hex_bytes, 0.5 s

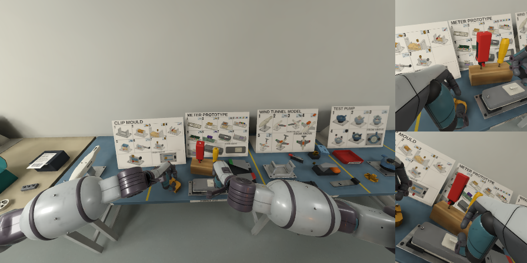R 88 592 387, -14 95 27, -1 -28 96, 2, tips 24 42 134, 26 75 136, 9 54 91. L -112 600 371, 43 90 2, 4 0 -100, 12, tips 24 -35 133, 26 -81 136, 9 -54 93. Base. Camera 688, 0 61 79, 100 0 0

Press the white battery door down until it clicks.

80B80E7C27968617CFFA380080080080080080080080280C800800800800800800E65800800800800800800800800800800800800
